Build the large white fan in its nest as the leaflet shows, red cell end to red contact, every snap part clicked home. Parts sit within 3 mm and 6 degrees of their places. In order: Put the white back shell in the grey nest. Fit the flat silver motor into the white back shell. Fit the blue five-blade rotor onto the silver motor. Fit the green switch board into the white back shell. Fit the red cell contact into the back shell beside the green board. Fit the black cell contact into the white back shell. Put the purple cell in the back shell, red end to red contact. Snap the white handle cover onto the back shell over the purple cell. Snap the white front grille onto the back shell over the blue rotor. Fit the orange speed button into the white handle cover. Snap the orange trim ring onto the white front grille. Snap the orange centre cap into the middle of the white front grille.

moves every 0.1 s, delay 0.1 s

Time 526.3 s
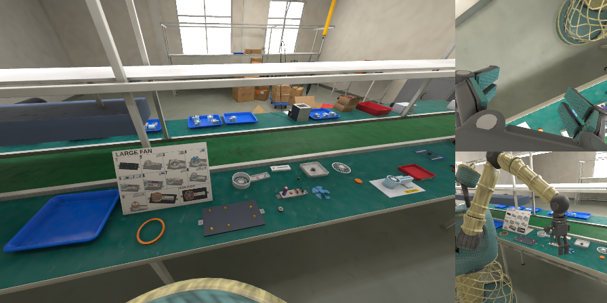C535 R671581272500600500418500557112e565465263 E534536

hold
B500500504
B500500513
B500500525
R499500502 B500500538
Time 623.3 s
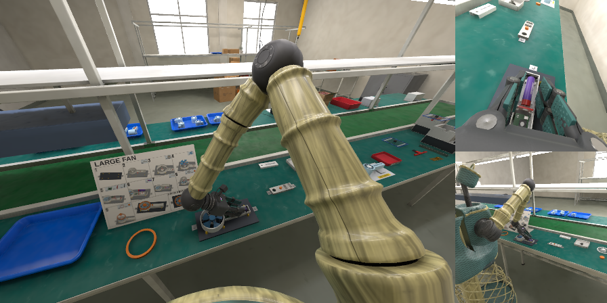C535 R514649351575562525532500405040e531510350 E490536

R500497499
hold
hold
R501489502
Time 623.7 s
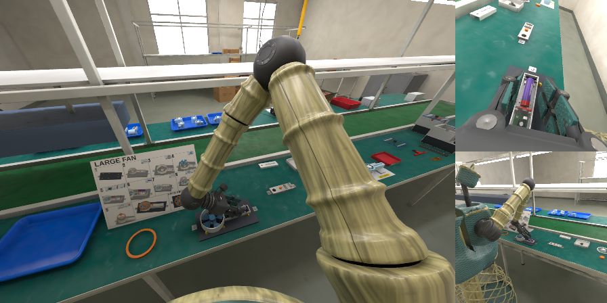C535 R514648351575562525532500405040e531510350 E490536

R503479506500500501530e517484493
R512479519499500504500e537484495
R522487534497501507500e553488499
R528494543496501510500e562493500
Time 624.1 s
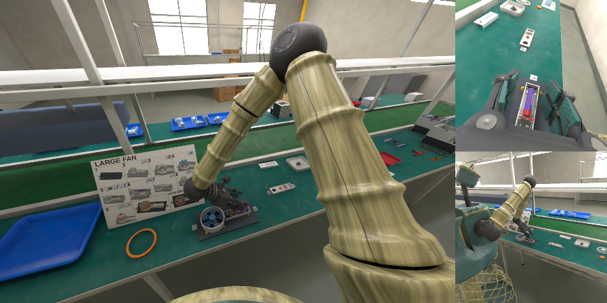C535 R519640360571566523531500405071e546503348 E490536

R528498545496501512500e565498500
R528499544497501512500e565503498
R528500545497501513500e564507496
R528501545496501513500e564511495
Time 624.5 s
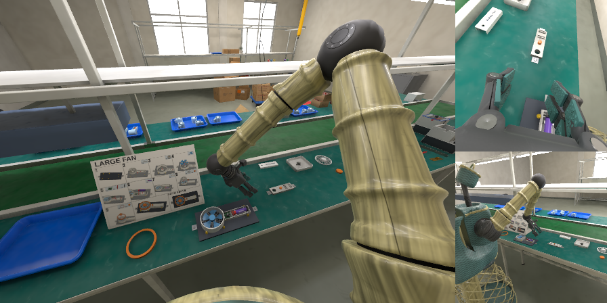C535 R532640379558580517529500404070e575504347 E490536

R528500545496501514500e562514494
R528500544497501514500e558516493
R528500544497500514500e554519492
R527500545496500514500e550523492
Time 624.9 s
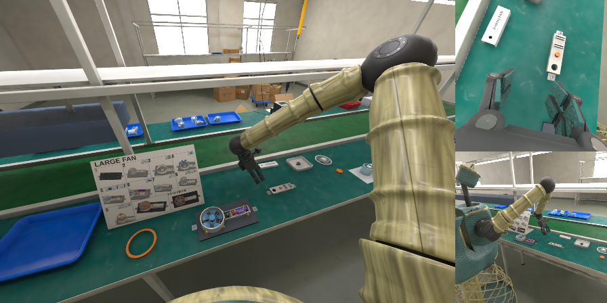C535 R544640399540591511528500404070e600512344 E490536

R527500545496501514500e545525493
R528500545497501514500e540526494
R527500544497501514500e534527496
R527500544497501513500e528529498
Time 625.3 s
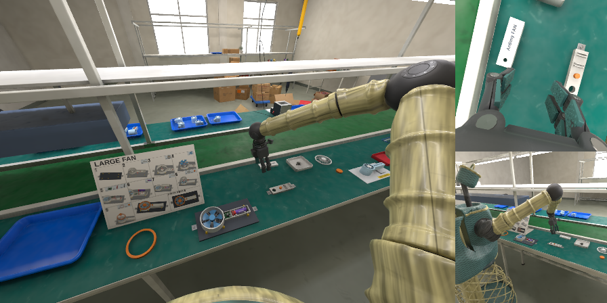C535 R556640419520598505527499404070e618523342 E490536

R527501544498501512500e521529501
R525507541498501511500e515529504
R521515535498501510500e508529508
R512521522499500506500e503524508
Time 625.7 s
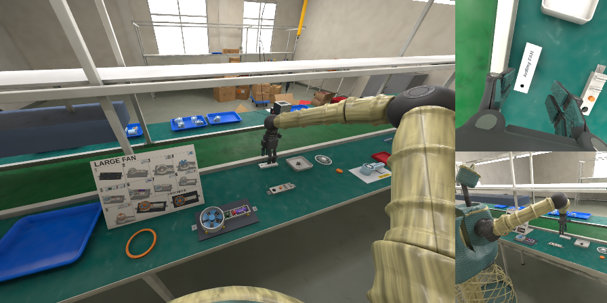C535 R568644436503600500525499403070e624537344 E490536

R503521508500500503500
R498513500
R498505499
hold
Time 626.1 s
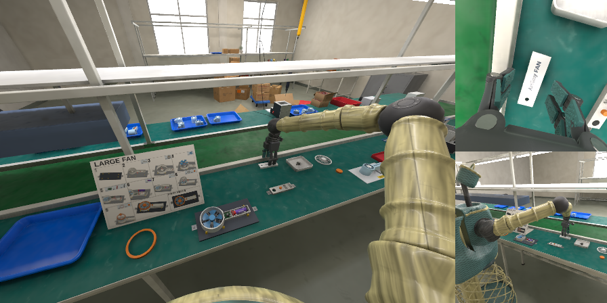C535 R569650438500600499525499403070e624541346 E490536

R499501500
hold
hold
R499499499
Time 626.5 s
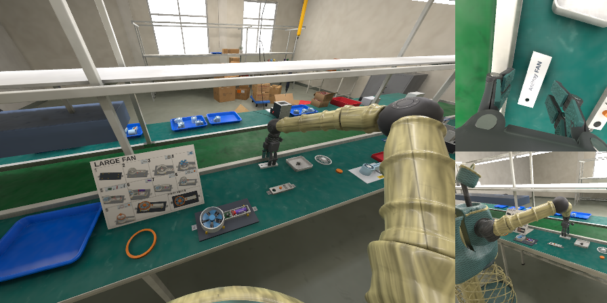C535 R569651438500600500525500403070e624541346 E490536

hold
hold
hold
R500507498500500500486
R501514496
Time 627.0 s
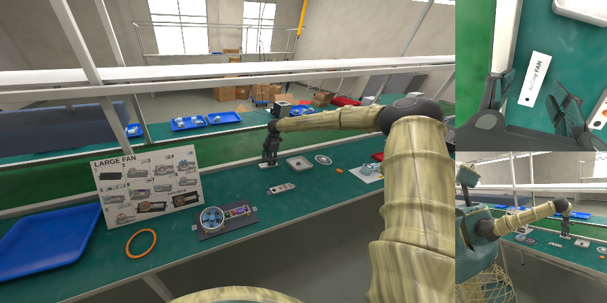C535 R569652438500600500525500403070e624541346 E490536

R501517497
R500514499
R499509499
hold
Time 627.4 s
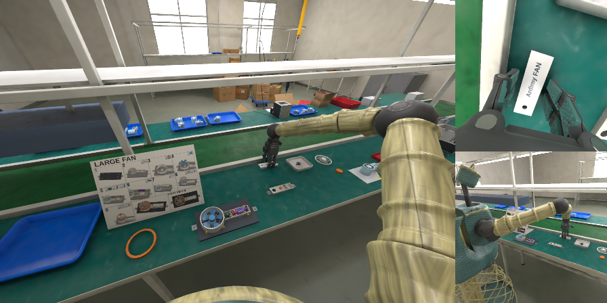C535 R569658437500600500525500403056e624544347 E490536

R500500499
R500499500500500500473
hold
hold
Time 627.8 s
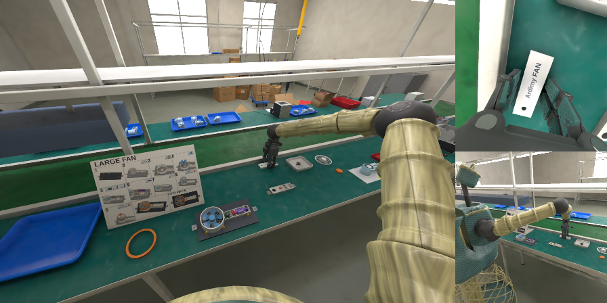C535 R569658437500600500525500403037e624544347 E490536

hold
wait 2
R499489499
R499477499e505492494
R497464495e507486490
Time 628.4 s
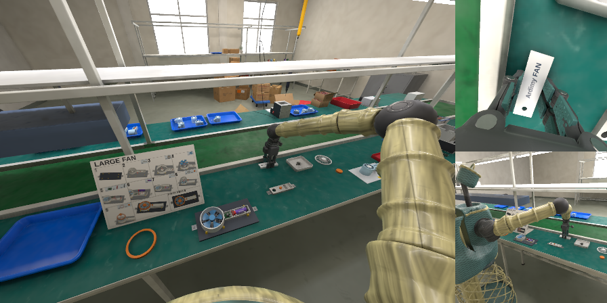C535 R569655437500600500525500403037e625542345 E490536

R493459489e507480487
R485468477e507479487
R477482465500499500500e507482488
R473494458e506486489
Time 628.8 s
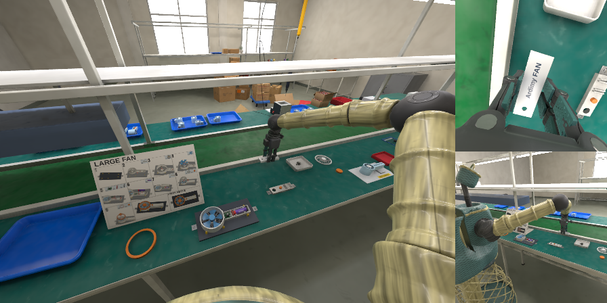C535 R564641430500600500525500403037e628533340 E490536

R472498456499499500500e504489491
R472500456e502489493
R472500457499499500500e500489495
R471500456e499489495
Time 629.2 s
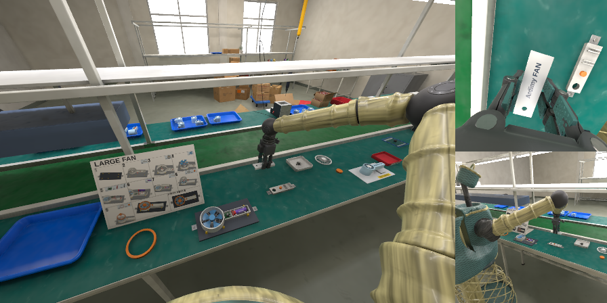C535 R552640411500600500527500404037e629528336 E490536

R472500456499499500500e498490496
R472500457e495490498
R472500456499499500500e493489499
R472500457e491490501
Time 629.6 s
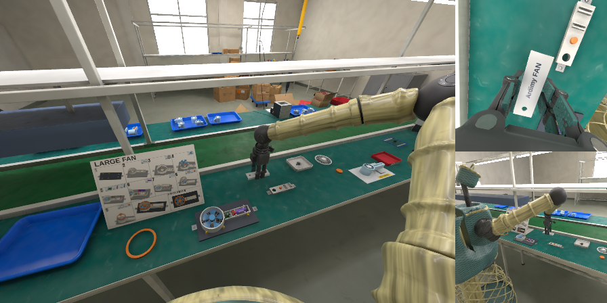C535 R540640392501600500528500404037e627523335 E490536

R471499457500499501500
R472500456
R472501456499499500500
R472500457499498500500e481490506
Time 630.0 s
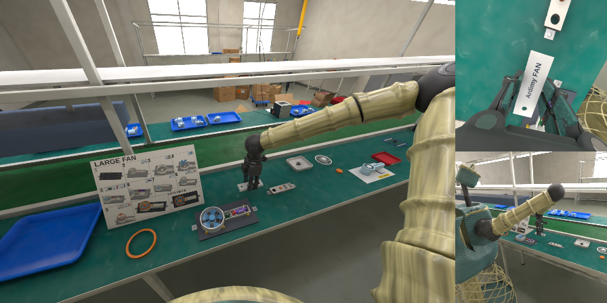C535 R528640373500600501529501404037e620517336 E490536

R471501457e480493508
R474506459
R478512465
R485517478
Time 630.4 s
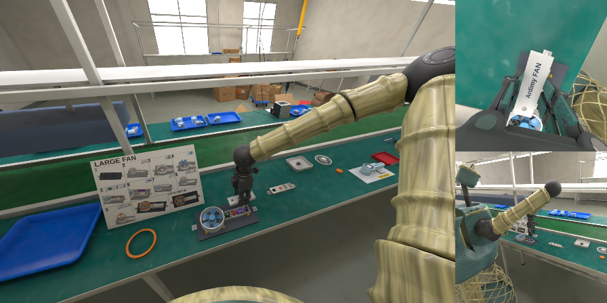C535 R516642355500600500531500405037e610513340 E490536

R494518491e489508511
R499512499
hold
hold
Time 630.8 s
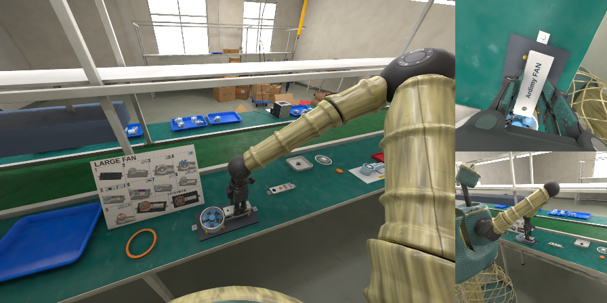C535 R513648351500600500531500405037e607515343 E490536

hold
hold
hold
hold
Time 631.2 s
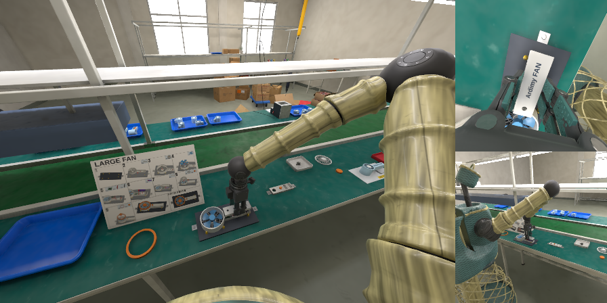C535 R513648351500600500531500405037e607515343 E490536

hold
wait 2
R500502500
R501504500
R501505501
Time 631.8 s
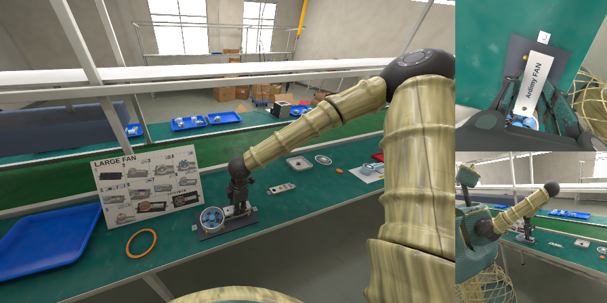C535 R514648351500600500531500405037e607516344 E490536

R500505500
R499505500
R499505500
R499505499
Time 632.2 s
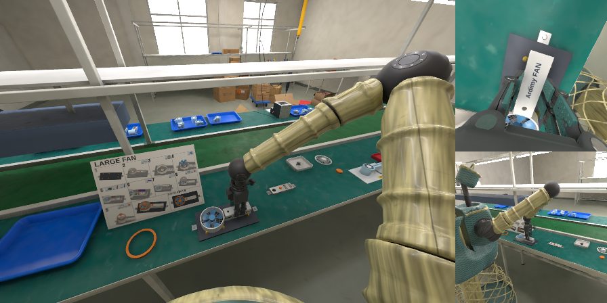C535 R514651351500600500531500405037e606517345 E490536

R499504499
R499503500
R499503500
hold
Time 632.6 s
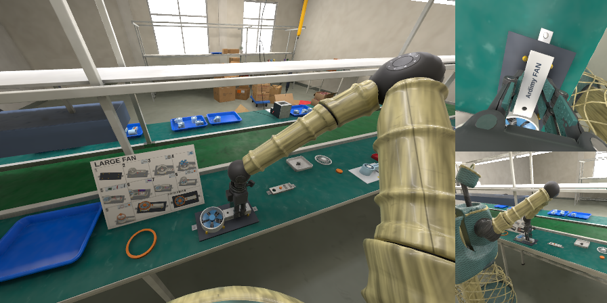C535 R513653351500600500531500405037e604517346 E490536

hold
R500500500
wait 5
R500502500
R500503500
R500505500
R500506500
R500508500
R500509500
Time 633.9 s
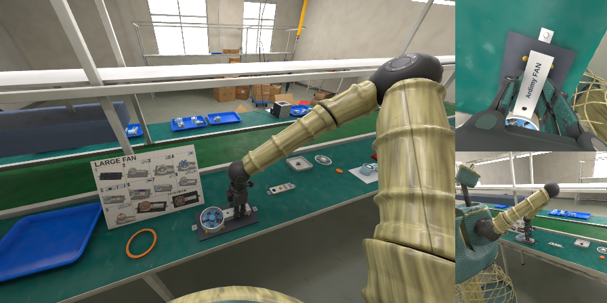C535 R513653351500600500531500405037e604517346 E490536

R500509500
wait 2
R500504500
R500501500500500500515
R500500500
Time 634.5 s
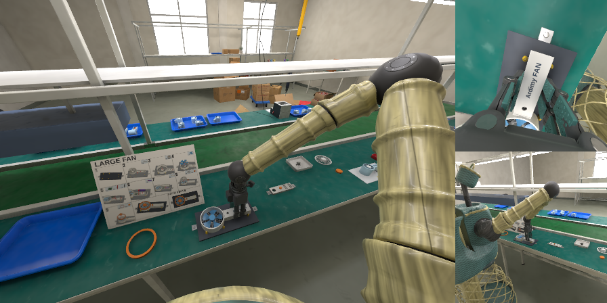C535 R514653351500600500531500405038e604517346 E490536

hold
hold
hold
hold
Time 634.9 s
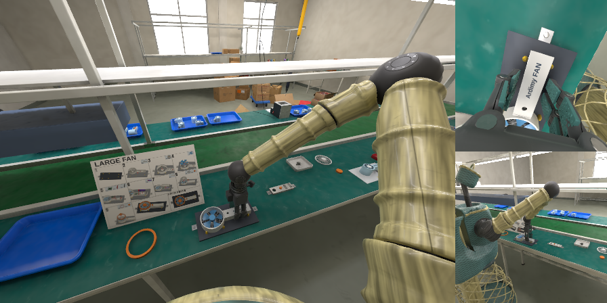C535 R514653351500600500531500405052e604517346 E490536

R500489500
R502477501500500500504e512490488
R513471509e526491481
R527474517e536495476
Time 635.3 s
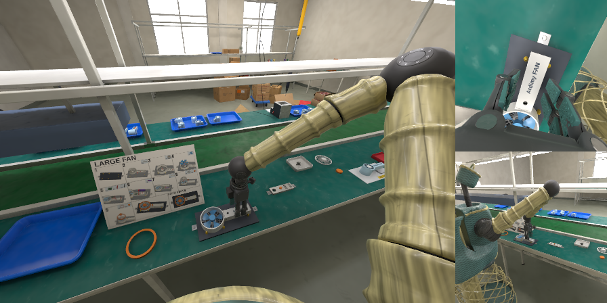C535 R516645353500600500531500405056e610514341 E490536

R537484525e541503476
R542494528e541511479
R544499529e539513480
R544500530501500499500e535514481
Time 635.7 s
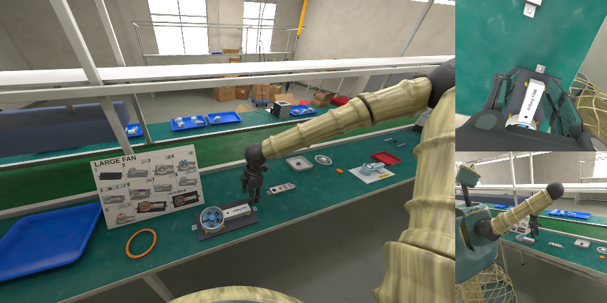C535 R533641364499600499531499405056e629517331 E490536

R545500530e532515481
R545500529e529513481
R544500530e526514483
R544500530e524515484
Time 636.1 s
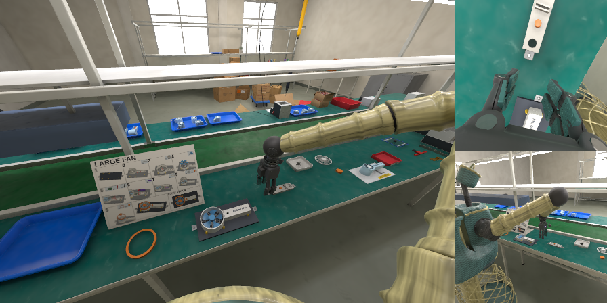C535 R553641377499600500531500405056e642524322 E490536

R544500530e521514485
R545500530e518513487
R544499530e516512488
R544500530e514513490
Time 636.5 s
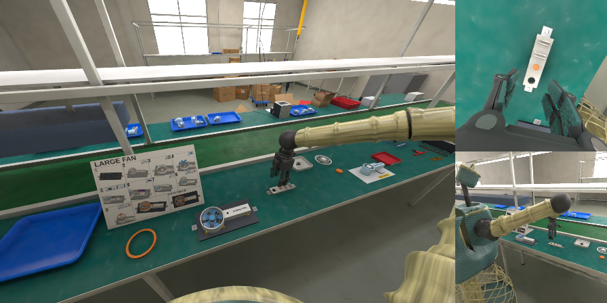C535 R573641390499600500531500405056e651531316 E490536

R544500530e511512492
R544500529e509510494
R544499529e507509496
R544499530e505509498
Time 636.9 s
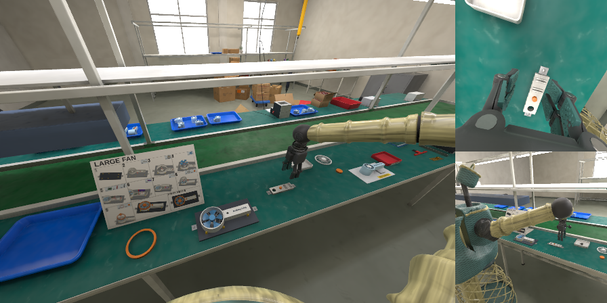C535 R593641403499600500531500405056e656536313 E490536

R544499530e502507501
R543499530e501507503
R543499530e500508505
R543500529e498508507
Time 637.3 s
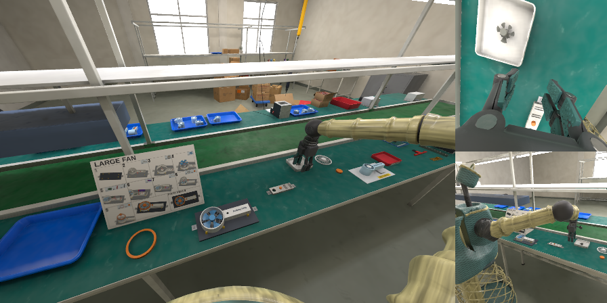C535 R612641416499600500531500405056e657540314 E490536

R544500529e496507509
R544500530e495507510
R544499530e493508514
R542499530e491508516
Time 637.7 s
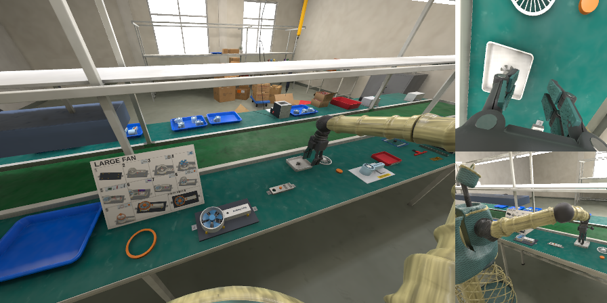C535 R632641429499600499531500405056e655543318 E490536

R543499530e489509518
R543500530e487511520
R543500530e484513523
R542501529e482517527
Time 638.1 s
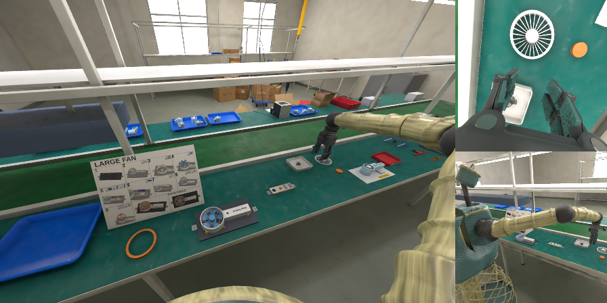C535 R652641442499600500531500405056e649548327 E490536

R539506528
R535513525
R521519516500499499500
R507520506
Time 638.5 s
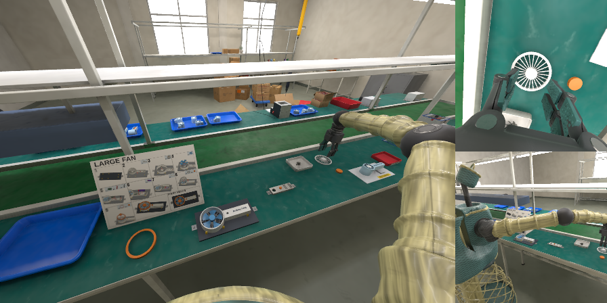C535 R667646451499600499531499405056e640558338 E490536

R499513502501500499500
R498505500
hold
R498499499
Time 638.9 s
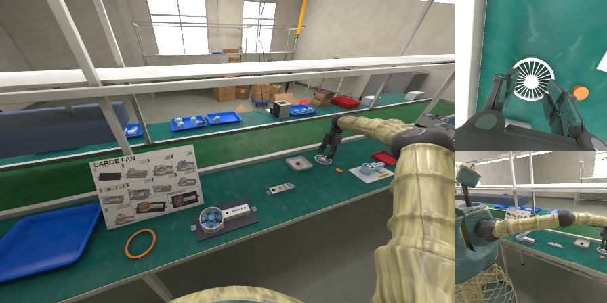C535 R666650452500600500531500405056e638560339 E490536

hold
hold
hold
hold
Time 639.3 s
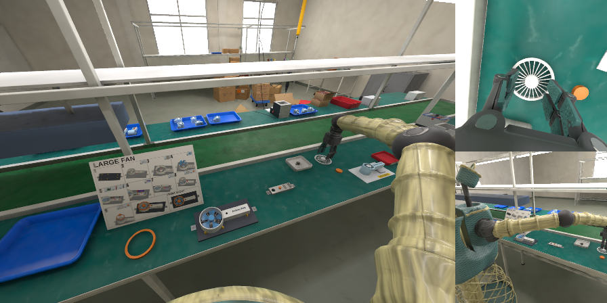C535 R666650452500600500531500405056e638559339 E490536

hold
hold
hold
R499500499
